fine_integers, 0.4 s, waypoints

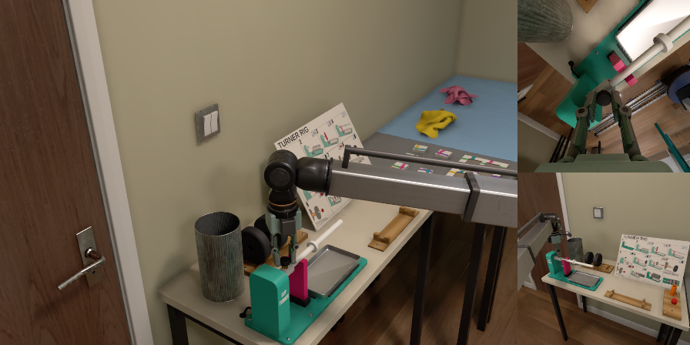R 903 466 173, 0 0 -100, -64 -77 0, 24. Camera 296 1297 915, 56 -70 -45, -79 -61 -5
90295,46572,17346,29560,-10632,-14,2424

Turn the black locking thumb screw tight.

90233,46652,17346,26626,-16676,-12,1450
